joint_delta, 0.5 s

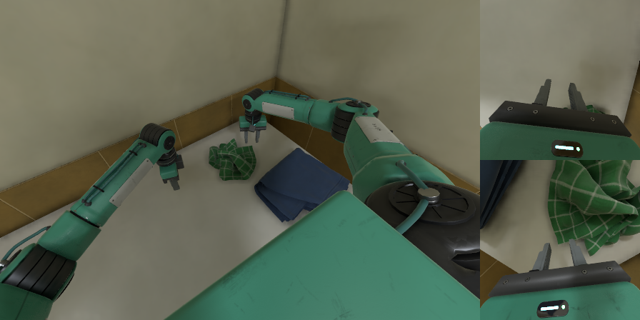R joints 61 50 -74 63 77 -75 -138, 669 -485 879, 0 0 -100, 48 87 0, 38. L joints 57 -2 -66 70 50 -98 135, 602 -101 935, 0 0 -100, 96 -29 0, 37. Torso joints 753. Base. Head -34 49. Camera 121 -46 1541, 54 -37 -75, -56 -83 0

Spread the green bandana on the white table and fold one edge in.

R511448497494479489510500 L500500500501500500501500 B507491466
